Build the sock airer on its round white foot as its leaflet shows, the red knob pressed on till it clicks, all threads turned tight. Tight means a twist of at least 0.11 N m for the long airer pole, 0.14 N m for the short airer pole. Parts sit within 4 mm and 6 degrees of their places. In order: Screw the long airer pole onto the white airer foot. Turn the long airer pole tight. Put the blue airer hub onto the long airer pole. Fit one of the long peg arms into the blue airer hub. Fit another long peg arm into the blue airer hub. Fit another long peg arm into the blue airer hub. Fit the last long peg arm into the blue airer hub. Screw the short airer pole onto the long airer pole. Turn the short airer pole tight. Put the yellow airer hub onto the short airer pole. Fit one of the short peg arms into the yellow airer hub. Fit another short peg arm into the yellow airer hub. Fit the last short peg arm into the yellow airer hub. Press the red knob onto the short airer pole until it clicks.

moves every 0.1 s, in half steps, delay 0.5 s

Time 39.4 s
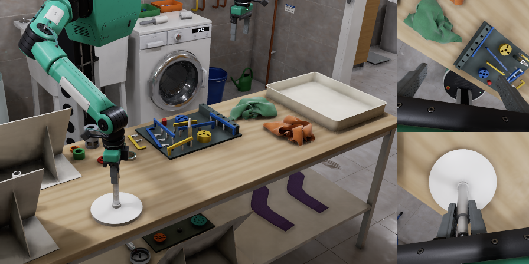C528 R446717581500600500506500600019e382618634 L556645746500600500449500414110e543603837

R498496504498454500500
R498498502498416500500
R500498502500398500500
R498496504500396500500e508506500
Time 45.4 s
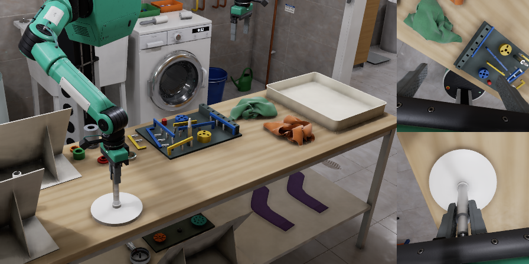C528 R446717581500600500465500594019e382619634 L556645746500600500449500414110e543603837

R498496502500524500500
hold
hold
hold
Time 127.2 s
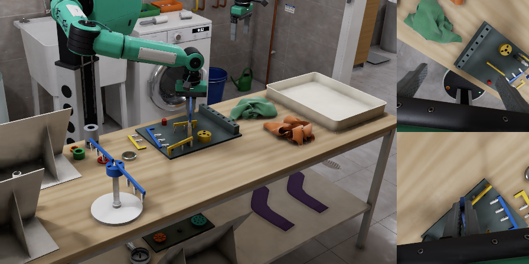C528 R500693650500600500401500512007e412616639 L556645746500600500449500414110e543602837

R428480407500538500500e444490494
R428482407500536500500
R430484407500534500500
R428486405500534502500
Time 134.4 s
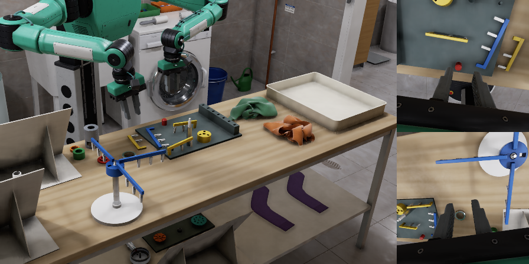C528 R460670610516598511433519428028e363613636 L484700715501600500415501448031e530631794

R514476543487426480500 L476550493498506500500
R514478543485426481500 L490536498500504500500
R514478545485424479500 L496518500
R512478546485426479500
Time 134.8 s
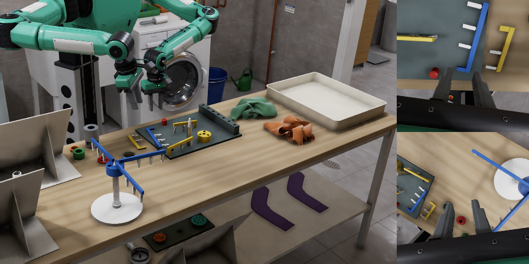C528 R463665619521597514488517402028e361612636 L469719709501600500410501457031e520641783

R512478546483428479500
R512478548481426477500
R514478547481428477500
R514478549481428477500e504496500
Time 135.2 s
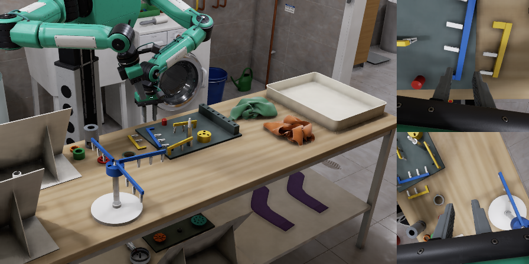C528 R466660629528594519552502414028e360612636 L465727707500600500408501460031e516647780

R514480551479428475500e502492500
R516478555477430473500e506500498
R516478559477430473500e510506498
R516480561477432475500e514502497
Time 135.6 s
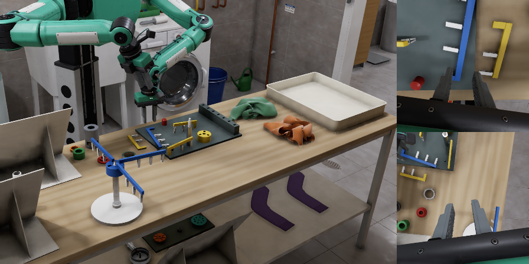C528 R469656638532592522585482450028e359613636 L465727707500600500408501460031e516647780

R516484557479440477500e512502498
R516486553481452481500e514498497
R512490544487466486500
R507492532492476490500
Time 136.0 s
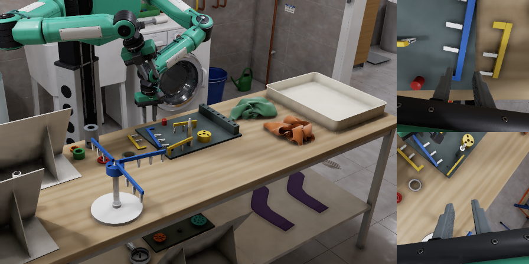C528 R473651651538589526590458512028e360612636 L465727707500600500408501460031e516646780

R503496518496488494500
R500498508
hold
hold
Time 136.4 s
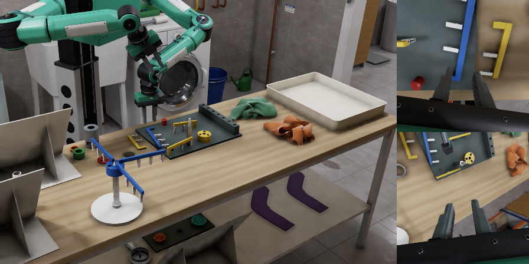C528 R477649660540587528575451544028e362612636 L465727707500600500408501460031e516647780

hold
hold
L498496506
hold
hold
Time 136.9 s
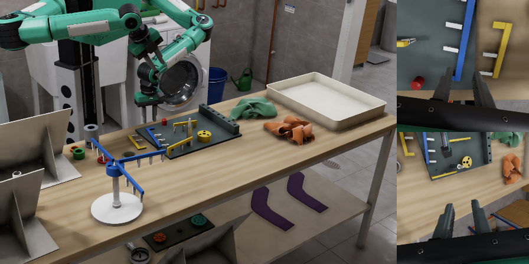C528 R477649662541587528572450549028e363612636 L465727707500600500408501460031e516647780

hold
L504516502498500500500
L508534500
L506546502
L504552502
L502548500e486522497
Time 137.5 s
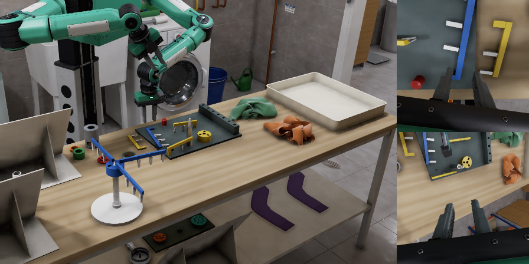C528 R477649662541587528572450549028e363612636 L465727708500600500408500460031e516647780

L500536502
L498520502
L498512502
hold
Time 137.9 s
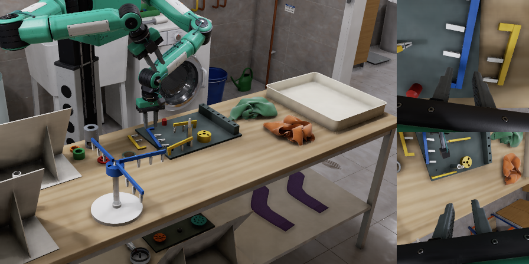C528 R477649662541587528572450549028e363612636 L467738707500600500408500460031e514652781

hold
L498498502498498500469
hold
L500498504500500500500
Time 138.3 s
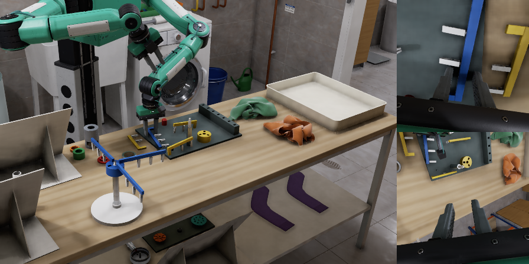C528 R477649662541587528572450549028e363612636 L467743707500600500408500460031e512655781

hold
L500496502
L500492502
L498484502
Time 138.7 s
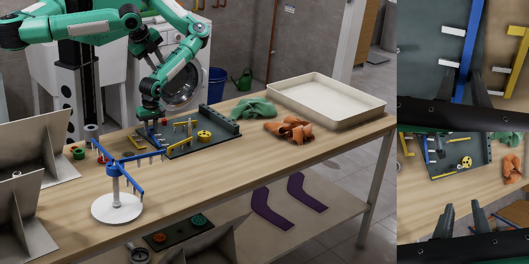C528 R477649662541587528572450549028e363612636 L466743707500600499409500459012e513655781

L498472502
L500460504
L500450504
L500446502e512468496
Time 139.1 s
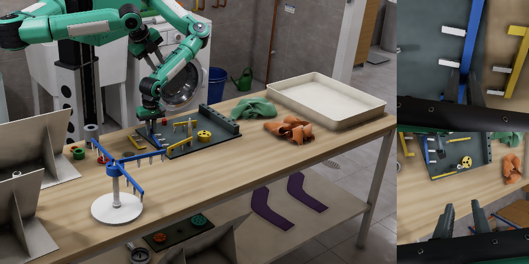C528 R477649662541587528572450549028e363612636 L467742707500600499409500459012e513655781

L500456502
L498468502
L498484502
hold
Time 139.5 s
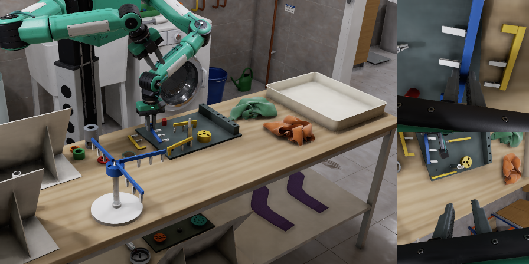C528 R477649662541587528572450549028e363612636 L467733707500600499409500460012e515651782

hold
L502478504496498500500
L506456504492494504500
L518434501488488508500
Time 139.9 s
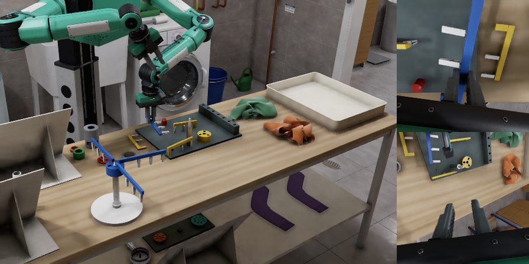C528 R477649662541587528572450549028e363612636 L467728707500600499409500459012e517647781

R500494504 L530418503484484511500e542468542
R500480510502494498500 L540406502481480515500e548466558
R503466522504488496500 L550398502477474521500e551474574
R512468548510482494500 L556398502475472525500e547484584
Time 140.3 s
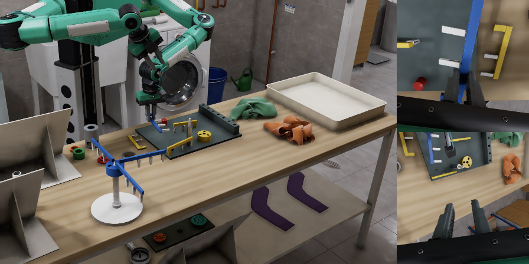C528 R477649662541587528572450549028e363612636 L468721707498600495410496456012e519645783

R521482577514474489500 L558400502473472527500e539492584
R528506597517464483500 L562400502473472529500e533496585
R528524601521460481500 L564402499475472531500e527496581
R526530587519468483500 L568404495477474529500
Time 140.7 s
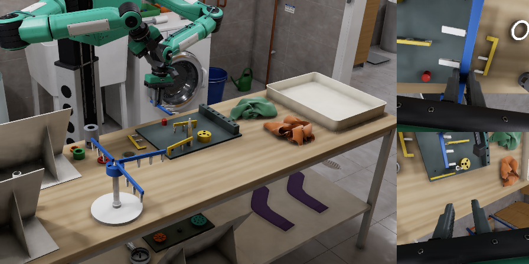C528 R477645664541585532569448551028e363612635 L476703707489598481419481445012e530638796

R523530569515476485500 L566406493479478527500
R516526549510484490500 L560422488485484523500
R511520532506492494500 L549444482489488518500
R505510516 L523478477492492512500
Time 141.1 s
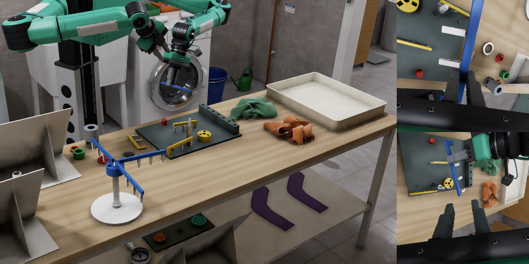C528 R483646683540575553548434558028e371615634 L490681707475588459439453436012e538636815

L503504478494496506500
L495508486
hold
L500500504500498500500
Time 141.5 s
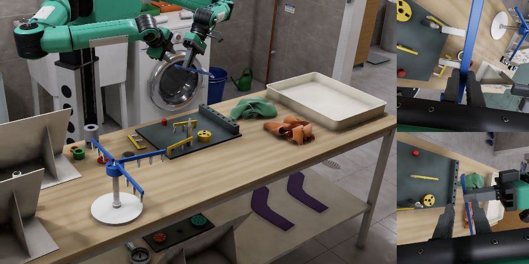C528 R488652694538567564535426558028e377620634 L504664703467577445458436435012e540636823

hold
hold
hold
hold
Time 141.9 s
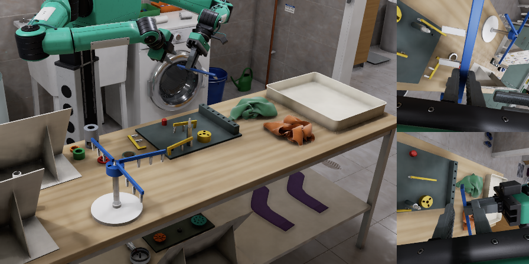C528 R488653695538567564535426557028e378620634 L504665700466575443461433436012e539638821

hold
R498500502
hold
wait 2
R504506512
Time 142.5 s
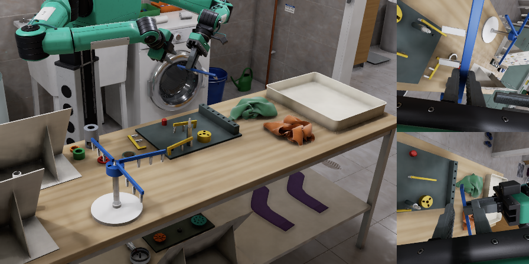C528 R488653695538567564535426557028e378620634 L504665700466575443462433436012e539638822

R509516520
R513526529500500502500
R517530533
R517532533
R515530533500500500492
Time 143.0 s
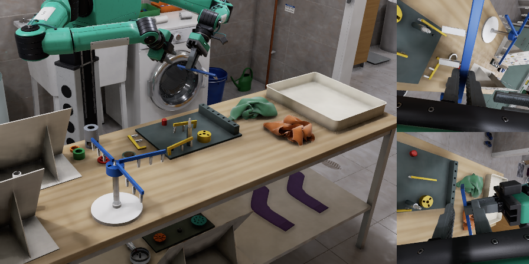C528 R488653695538567564535426557028e378620634 L504665700466575443462433436012e539638822

R513524529e530506503
R511520524
R507512516
R504506512
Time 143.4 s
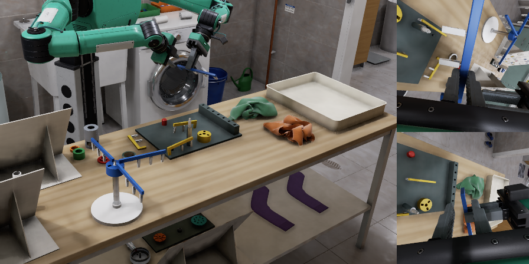C528 R491659701537567564535426557028e384623635 L504665700466575443462433436012e539638822

R500502506
hold
hold
hold
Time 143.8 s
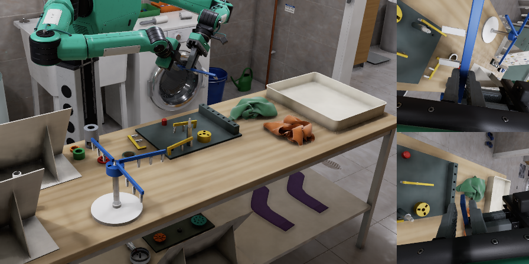C528 R494665706537567564535426557020e388624635 L504665700466575443462433436012e539638822

hold
R500496502500500500480
hold
R498498504
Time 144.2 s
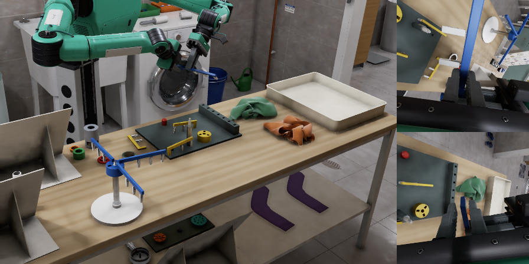C528 R495666706537567564535426557020e389625635 L504665700466575443462433436012e539638822

hold
hold
hold
L498496504500500500519
hold
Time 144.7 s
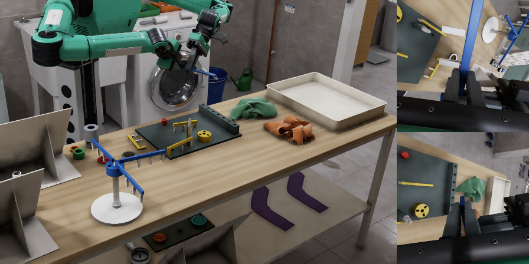C528 R495665706537567564535426557007e389625635 L504665700466575443462433436012e539638821

hold
L500498502
L502494506
L505484514
L511470526
L520456539502500498500
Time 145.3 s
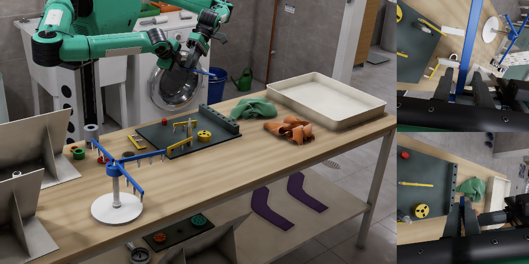C528 R495666707537567564536426557007e389625635 L504665700466575443462433436031e539638822

R494500492498502502500 L530452561510500494500e514460537
R485504475498506508500 L542460586520500489500e516444551
R476506451501512514500 L548478602527500485500
R467508429501516518500 L553496612533502481500
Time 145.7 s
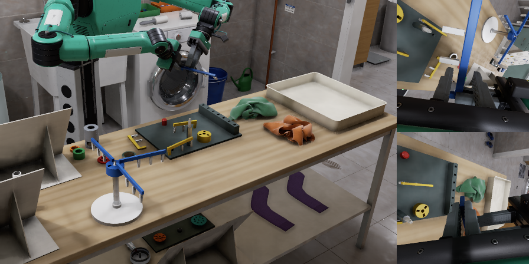C528 R495666706537567564535426557007e389625635 L506660703467575443462434436031e540636824

R460508410499522524500 L553510614537502478500
R456510396497530532500e456478500 L553518614539500478500
R453510388497536536500e456472500 L555520616539500478500
R453510386498540538500 L553520618537500478500
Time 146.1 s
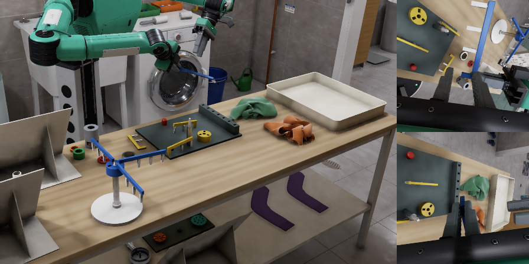C528 R492667700536569562543428555007e384624635 L515654720473584453457446428031e543626835

R453510386496544540500 L548516608533500483500e498478546
R453508386494548540500e490488500 L542506590525500487500e496478540
R453508386494552538500e480490503 L533504571518500489500e495490532
R451510384491554536500e484488503 L522500551512500494500e493494524
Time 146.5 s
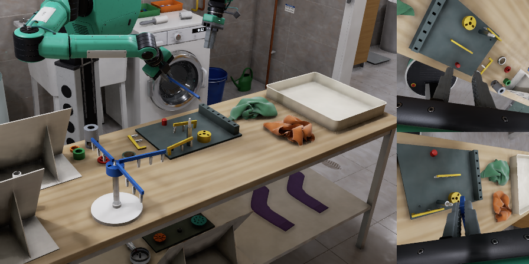C528 R481670674531579553573444540007e372619634 L528658748490598482450479416031e544617847

R453510384489554534500e492486500 L513498529
R453512384487556535500 L505500514
R453512384487558531500
R453512384485558527500
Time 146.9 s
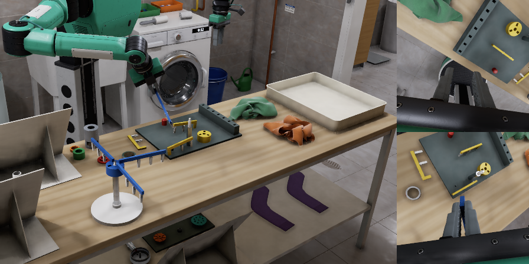C528 R470672648524589540595471509007e365617635 L537659765499600498448498414031e543614858

R453514386485556525500
R455516386485552521500
R457520386485550519500e522496495
R457526388483548517500e528498495
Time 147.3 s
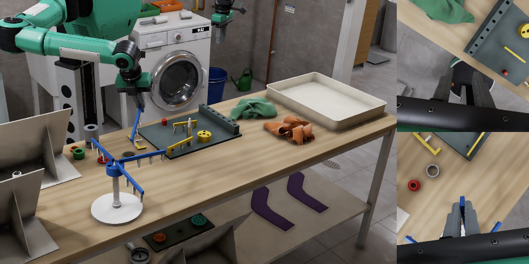C528 R461675625515595526596492473007e363615636 L538659768500600500448500414031e542613860

R462530399484540513500e528502497
R469534419486530509500
R478534445490522504500
R489534470492514502500
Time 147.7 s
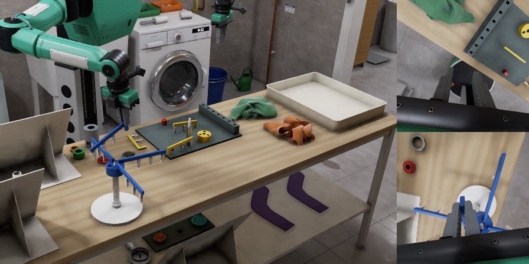C528 R449680596505599510575503433007e364615635 L538659768500600500449500414031e542613860

R498522490494506502500
R500508500
hold
R498498502500500500500
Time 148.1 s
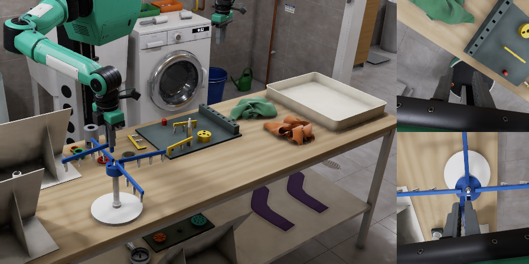C528 R443688579501600502558501419007e368616635 L538659768500600500448500414031e542613860

hold
R500496504
hold
hold
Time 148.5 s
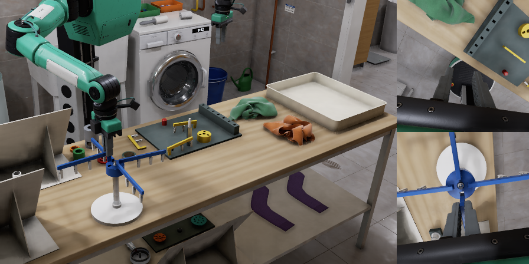C528 R443690578500600500557500418007e370617635 L538659768500600500448500414031e542613860

R500494504
R500494504
hold
hold
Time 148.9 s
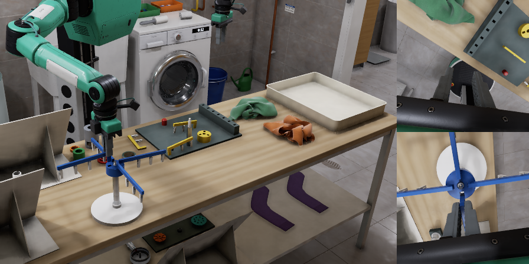C528 R443690578500600501557500418007e370617635 L538659768500600500449500414031e542613860

R500500504500502500500
R498504504
R498506504500502500500
R498506504
R498508504500502500500
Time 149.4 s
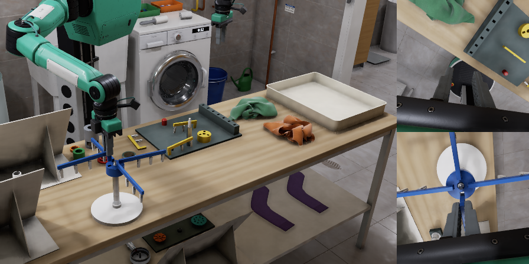C528 R443690579500600501557500418007e370617635 L538659768500600500449500414031e542613860

R498508504
R498508504498502500500
R498508504
R498508502
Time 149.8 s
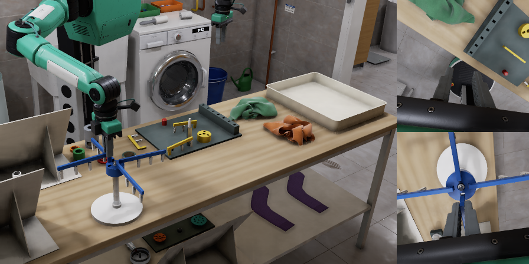C528 R443692579500600501556501417007e370617635 L538659768500600500449500414031e542613860

R500506502
R500506504
R498508504500498500500
R500508504
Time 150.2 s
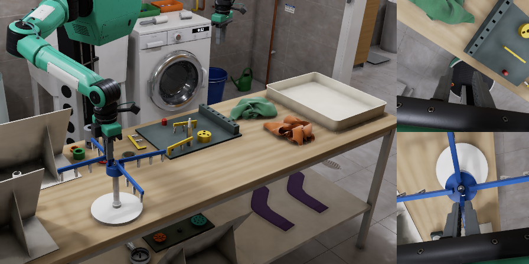C528 R442694579500600500555500416007e370618635 L538659768500600500448500414031e542613860

R500508502500498500500
R500508502500496500500
R500506504500496500500
R500506504
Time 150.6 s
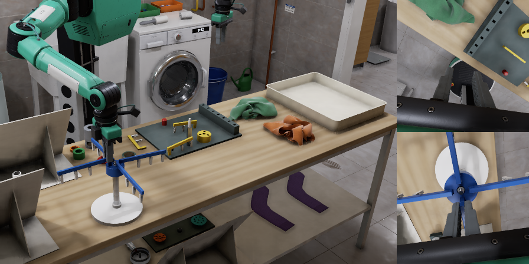C528 R442697579500600500555500417007e370619635 L538659768500600500448500414031e542613860

R500508504500498500500
R500508504
R500506504
R500504504
